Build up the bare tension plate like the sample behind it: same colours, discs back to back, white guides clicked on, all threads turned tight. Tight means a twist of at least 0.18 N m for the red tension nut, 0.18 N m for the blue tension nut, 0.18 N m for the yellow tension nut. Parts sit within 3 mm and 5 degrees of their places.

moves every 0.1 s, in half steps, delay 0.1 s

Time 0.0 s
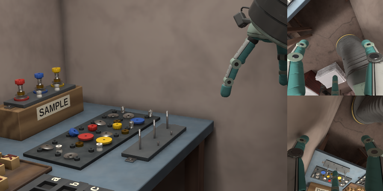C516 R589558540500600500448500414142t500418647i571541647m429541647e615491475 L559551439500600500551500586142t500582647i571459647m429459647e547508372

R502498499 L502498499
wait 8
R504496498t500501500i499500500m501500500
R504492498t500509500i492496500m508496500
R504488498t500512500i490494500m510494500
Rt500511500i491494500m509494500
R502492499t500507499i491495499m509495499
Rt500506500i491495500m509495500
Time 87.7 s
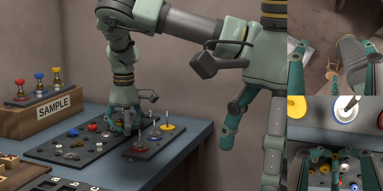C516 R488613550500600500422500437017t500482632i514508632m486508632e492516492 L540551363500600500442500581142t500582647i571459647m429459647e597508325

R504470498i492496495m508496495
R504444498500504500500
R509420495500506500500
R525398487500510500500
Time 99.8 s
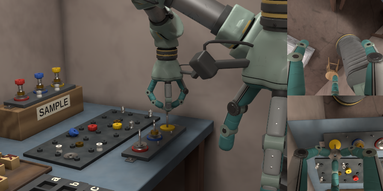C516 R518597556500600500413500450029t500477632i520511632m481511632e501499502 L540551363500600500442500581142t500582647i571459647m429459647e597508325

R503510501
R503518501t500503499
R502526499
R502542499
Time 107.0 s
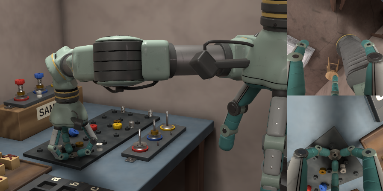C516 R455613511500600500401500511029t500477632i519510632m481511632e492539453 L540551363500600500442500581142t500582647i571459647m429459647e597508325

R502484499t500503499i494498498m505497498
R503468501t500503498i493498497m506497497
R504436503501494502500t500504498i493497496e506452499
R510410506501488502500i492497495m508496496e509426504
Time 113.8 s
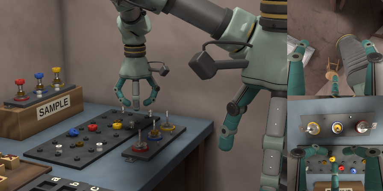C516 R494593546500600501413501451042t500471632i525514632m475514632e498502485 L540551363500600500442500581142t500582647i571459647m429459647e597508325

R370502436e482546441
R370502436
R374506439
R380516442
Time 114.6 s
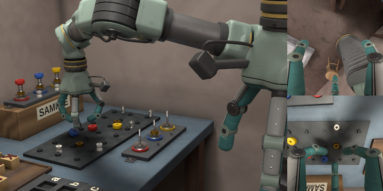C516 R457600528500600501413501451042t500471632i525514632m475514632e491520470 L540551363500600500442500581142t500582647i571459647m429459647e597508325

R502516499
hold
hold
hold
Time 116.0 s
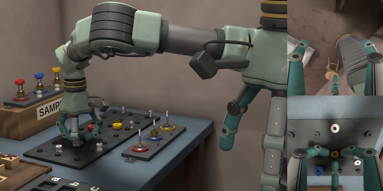C516 R457612529500600500413500450031t500476632i520511632m480512632e489527471 L540551363500600500442500581142t500582647i571459647m429459647e597508325

Rt500500501i499500500m501500500
Rt500502499i497498499m503498499
Rt500500501i500500501m500500501
Ri502501502m498501502
Rt500503501i498499502m502499502
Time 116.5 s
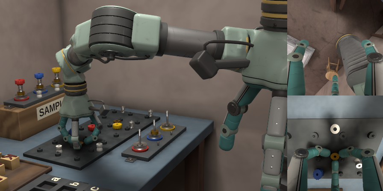C516 R457613529500600500413500450025t500478632i517510632m482510632e489528471 L540551363500600500442500581142t500582647i571459647m429459647e597508325

Rt500505501i497498501m503498501
Rt500505500i496498500m504497500
Rt500505500i495497500m505497500
Rt500500499i499499499m501499499
Rt500502498i496497497m504498497
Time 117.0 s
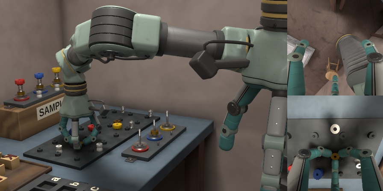C516 R457613529500600500413500451018t500483633i515508633m485509633e489528471 L540551363500600500442500581142t500582647i571459647m429459647e597508325

Rt500505496i492496494m508496494
Rt500506496i491495494m509495494
hold
R504486498
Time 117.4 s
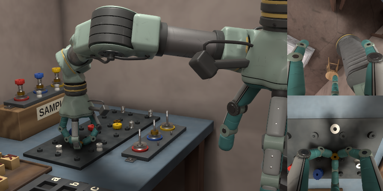C516 R457613529500600500413500450016t500483632i514507632m486508632e489528471 L540551363500600500442500581142t500582647i571459647m429459647e597508325

R504472498
R504448498
R506426499
R520402496
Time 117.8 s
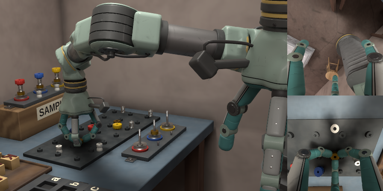C516 R457609528500600500413500451016t500483632i514507632m486508632e490524471 L540551363500600500442500581142t500582647i571459647m429459647e597508325

R541392492e530420479
R573410483e535418468
R601438477
R624468472
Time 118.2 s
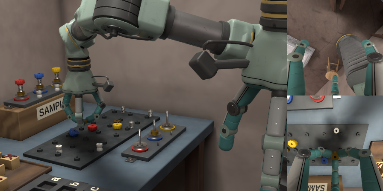C516 R462595527499600501413500450016t500483631i514507632m486508632e493514468 L540551363500600500442500581142t500582647i571459647m429459647e597508325

R631484470
R636494470
R631498470e532460467
R614506475
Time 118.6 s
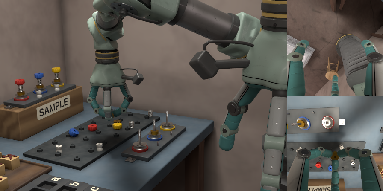C516 R482592523499600500413500451016t500483631i514507632m486508632e499505461 L540551363500600500442500581142t500582647i571459647m429459647e597508325

R591516478
R559524487
R530526493
R512520498
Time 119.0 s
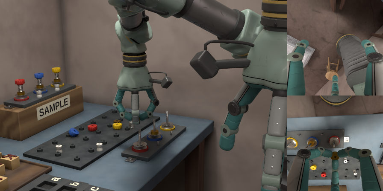C516 R497594519499600501413500450016t500483631i514507632m486508632e502501458 L540551363500600500442500581142t500582647i571459647m429459647e597508325

R504514500
hold
hold
hold
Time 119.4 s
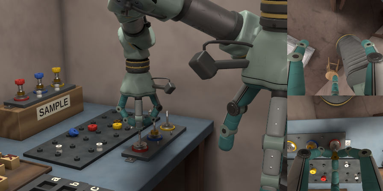C516 R498597519500600500413500450016t500483631i514507632m486508632e501503458 L540551363500600500442500581142t500582647i571459647m429459647e597508325

hold
hold
R503498501t500504498i491497494
R503500501
R504504500
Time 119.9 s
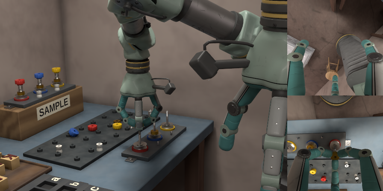C516 R498597519500600500413500451016t500483632i514508632m486508632e501503458 L540551363500600500442500581142t500582647i571459647m429459647e597508325

R504508500
R504514500
R503520501
R503534501
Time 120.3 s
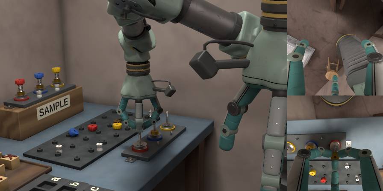C516 R499600519500600501413500451016t500483632i513508632m486508632e500505459 L540551363500600500442500581142t500582647i571459647m429459647e597508325

R503546501
R502546499e482536509
R502540499
R502524499
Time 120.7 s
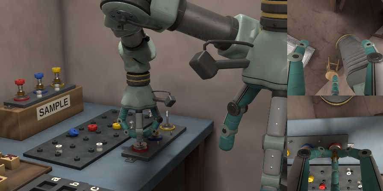C516 R499606519500600500413500451016t500483632i513508632m486508632e497510460 L540551363500600500442500581142t500582647i571459647m429459647e597508325

R504512500
hold
hold
hold
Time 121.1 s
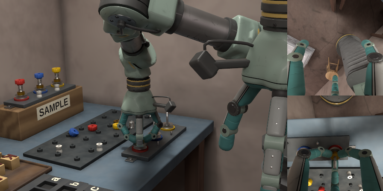C516 R499609519500600500413500451016t500483632i513508632m486508632e496512460 L540551363500600500442500581142t500582647i571459647m429459647e597508325

Rt500503498i494497496m507496495
Rt500501500i498499499m502499499
Rt500499500i501500500m499500500
Rt500498500i502501500m498501500
Rt500497500i503502500m497502500
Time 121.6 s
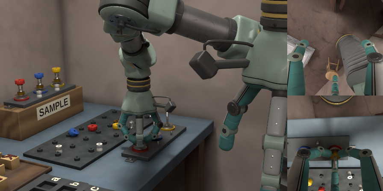C516 R499609519500600500413500451020t500482632i515509632m484508633e496512461 L540551363500600500442500581142t500582647i571459647m429459647e597508325

Rt500496500i503502500m497502500
Rt500489500i510506500m491506500
Rt500491500
hold
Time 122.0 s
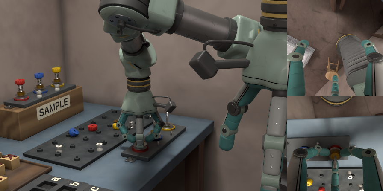C516 R499609519500600500413500451038t500472632i523513632m477513632e496512461 L540551363500600500442500581142t500582647i571459647m429459647e597508325

hold
R502494499
R502482499
R502462499
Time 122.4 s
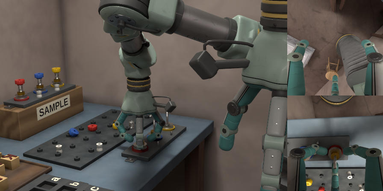C516 R499609519500600500413500451043t500470632i525515632m474515632e496512460 L540551363500600500442500581142t500582647i571459647m429459647e597508325

R503432501500504500500
R501410506500512500500
R490414533500526500500
R481434562500538500500e500480538
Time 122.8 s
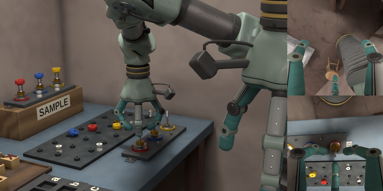C516 R498599519500600500411500453043t500470632i525515632m474515632e499506459 L540551363500600500442500581142t500582647i571459647m429459647e597508325

R472462590500546500500
R467484607500548500500
R463496613500550500500
R464500615500550500500
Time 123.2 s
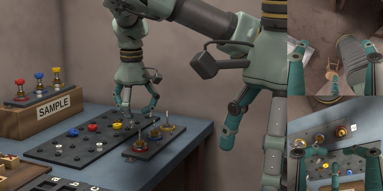C516 R494593533500600500403500476043t500470632i525515632m474515632e498505467 L540551363500600500442500581142t500582647i571459647m429459647e597508325

R464500615501550502500e472546595
R466498614501550502500e478546594
R465500612501550502500e483546595
R465502612501550502500
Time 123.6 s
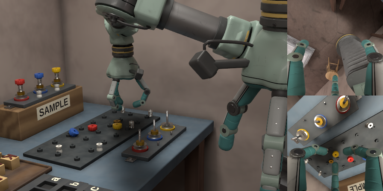C516 R487593551500600500400500504043t500470632i525515632m474515632e493512483 L540551363500600500442500581142t500582647i571459647m429459647e597508325

R466510609501550502500
R469520603501548502500
R479536575501540502500
R489546542501530502500
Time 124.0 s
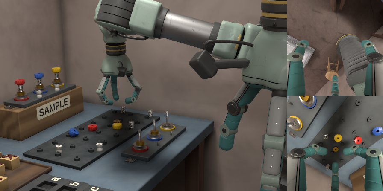C516 R482596569500600500405500531043t500470632i525515632m474515632e491520499 L540551363500600500442500581142t500582647i571459647m429459647e597508325

R495540516501518502500
R500524504
hold
hold
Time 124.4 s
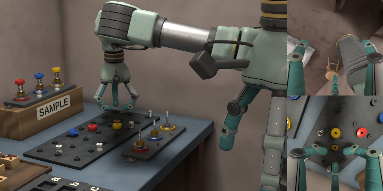C516 R480602572500600500409500541043t500470632i525515632m474515632e490528504 L540551363500600500442500581142t500582647i571459647m429459647e597508325

hold
R503498501500500500500
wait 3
R496506502
R494518506
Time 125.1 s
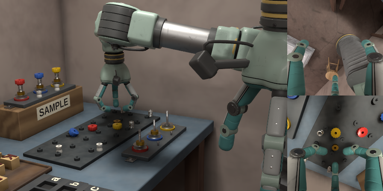C516 R480602572500600500409500541043t500470632i525515632m474515632e490529505 L540551363500600500442500581142t500582647i571459647m429459647e597508325

R490536507
R492550507
R497552504
R501544502
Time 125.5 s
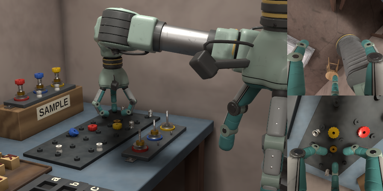C516 R479607573500600500409500541043t500470632i525515632m474515632e490532506 L540551363500600500442500581142t500582647i571459647m429459647e597508325

hold
R502510499
hold
hold
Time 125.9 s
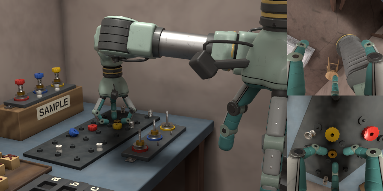C516 R479613574500600500409500541043t500470632i525515632m474515632e490536507 L540551363500600500442500581142t500582647i571459647m429459647e597508325

hold
Rt500501500i497498500m503498500
Rt500502500i496498500m504498500
Rt500506500i496498500m504498500
Ri496498500m504498500
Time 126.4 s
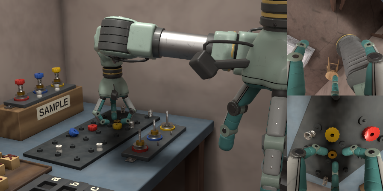C516 R479613573500600500409500541036t500473632i522513632m478513632e490536507 L540551363500600500442500581142t500582647i571459647m429459647e597508325

Ri496498500m504497500
Rt500503500i496498500m504497500
Rt500503500i496497500m504498500
Rt500503500i496497500m504498500
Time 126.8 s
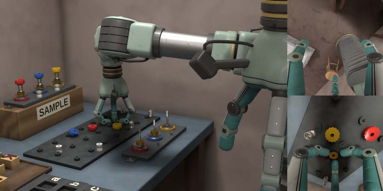C516 R479613573500600500409500541027t500477632i518511632m482510632e490536507 L540551363500600500442500581142t500582647i571459647m429459647e597508325

Rt500503500i496497500m504498500
Rt500504500i496498500m504498500
Rt500504500i496498500m504498500
Rt500499500i499500500m501500500
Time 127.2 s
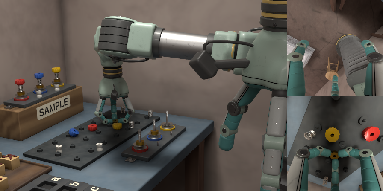C516 R479613573500600500409500541019t500481633i514508633m486508633e490536507 L540551363500600500442500581142t500582647i571459647m429459647e597508325

Rt500501498i497498497m504498497
Rt500504497i493496495m507496495
Rt500507496i491495493m509495493
Ri492495495m508496495
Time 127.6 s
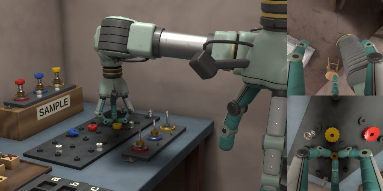C516 R478613573500600500409500541017t500481632i513508632m487507632e490536507 L540551363500600500442500581142t500582647i571459647m429459647e597508325

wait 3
Rt500505497
hold
R503484501e502488499
R503468501500498500500
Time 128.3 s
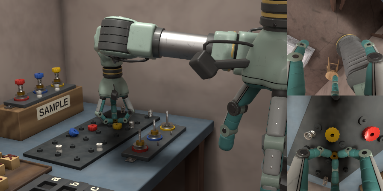C516 R479613573500600500409500541016t500482632i513508632m487507632e490536507 L540551363500600500442500581142t500582647i571459647m429459647e597508325

R504442500500490500500
R505420497500480500500
R517406493500468500500
R529404487500458500500
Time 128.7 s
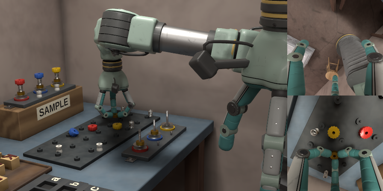C516 R479606574500600500407500537016t500482632i513508632m487507632e490531506 L540551363500600500442500581142t500582647i571459647m429459647e597508325

R550420480500452500500
R569442472500450500500e519418472
R586466465500450500500
R595482460500448500500
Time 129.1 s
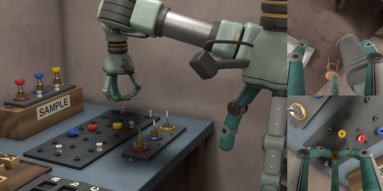C516 R485594571500600501401500513016t500482632i513508632m487507632e493518503 L540551363500600500442500581142t500582647i571459647m429459647e597508325

R598492458500448500500
R598494458499448498500
R598496458499448498500i493494495
R598498458499450498500e532440492
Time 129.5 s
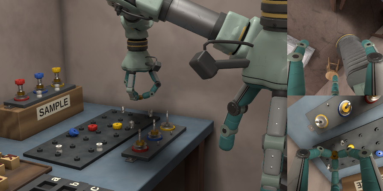C516 R499592565499600501401499485016t500482632i513508632m487507632e497507499 L540551363500600500442500581142t500582647i571459647m429459647e597508325

R594504459500450500500
R587512462500454500500
R561520474500466500500
R535526485499478498500
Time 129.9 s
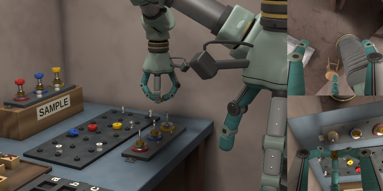C516 R516593558499600500410499456016t500481632i513507632m488507632e503497500 L540551363500600500442500581142t500582647i571459647m429459647e597508325

R517524493
R505518497
hold
hold
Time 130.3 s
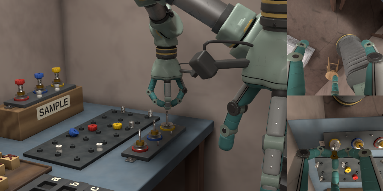C516 R518597556500600500413500450016t500481632i513507632m488507632e503498502 L540551363500600500442500581142t500582647i571459647m429459647e597508325

hold
hold
hold
hold
R500498500
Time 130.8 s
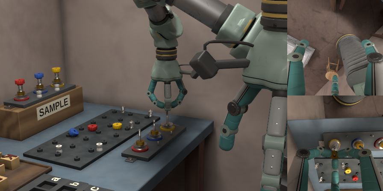C516 R518597556500600500413500450016t500481632i513507632m488507632e503498502 L540551363500600500442500581142t500582647i571459647m429459647e597508325

Rm506495496
R500500500
R503504501
R503508501
R503514501
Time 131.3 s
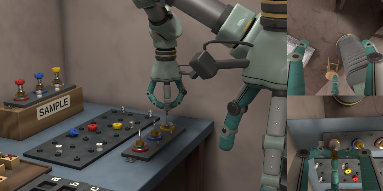C516 R518598556500600500413500450016t500481632i513507632m487507632e502498502 L540551363500600500442500581142t500582647i571459647m429459647e597508325

R502520499
R502534499
R502544499
R504546500
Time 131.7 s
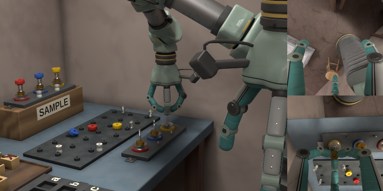C516 R518602556500600500413500450016t500481632i513507632m487507632e501501504 L540551363500600500442500581142t500582647i571459647m429459647e597508325

R504540500
R504526500
hold
hold
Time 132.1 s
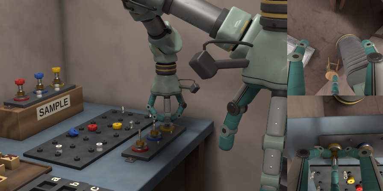C516 R518608557500600500413500450016t500481632i513507632m487507632e500504507 L540551363500600500442500581142t500582647i571459647m429459647e597508325

hold
hold
Rt500503499i496497498m504498498
Rt500499500i499500500m501500500
Rt500498500i501501500m499501500
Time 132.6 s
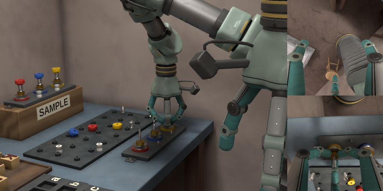C516 R518609556500600500413500450016t500481632i513507632m487507632e500505507 L540551363500600500442500581142t500582647i571459647m429459647e597508325

Rt500497500i503501500m498501500
Rt500497499i503501499m497501499
R502498499t500498500
Rt500501500i503502500m497502500
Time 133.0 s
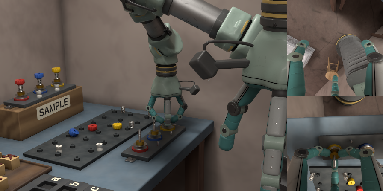C516 R518609557500600500413500450022t500478632i516508632m485508632e500505507 L540551363500600500442500581142t500582647i571459647m429459647e597508325

Rt500501501
R502488499m498502501
R502476499i501501501e505484488
R502450499501498502500e511468478
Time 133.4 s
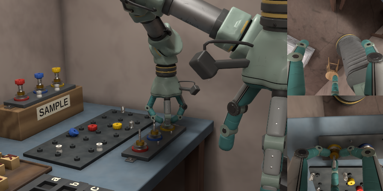C516 R518609556500600500413500450027t500478633i518510632m482510632e500504506 L540551363500600500442500581142t500582647i571459647m429459647e597508325

R502422499501496502500e519452467
R496410518500488500500
R485420551500478500500
R472446588500468500500
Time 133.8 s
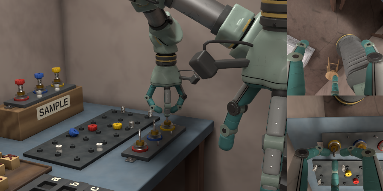C516 R518599557499600500415500448027t500478633i519511633m481510633e502498503 L540551363500600500442500581142t500582647i571459647m429459647e597508325

R462472614500464500500
R457494623500462500500
R456506621500464500500
R464518601500468500500
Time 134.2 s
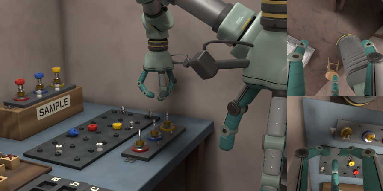C516 R512593572500600500425500433027t500478633i519511633m481510633e505499513 L540551363500600500442500581142t500582647i571459647m429459647e597508325

R476528570501478502500
R488530541503486501500e506528540
R496522518
R499512507
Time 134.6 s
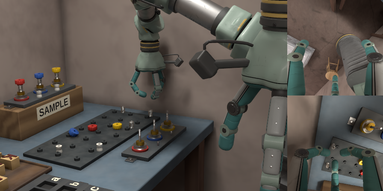C516 R507597586500600499436499423027t500478633i519511633m481510633e507505524 L540551363500600500442500581142t500582647i571459647m429459647e597508325

hold
hold
hold
hold
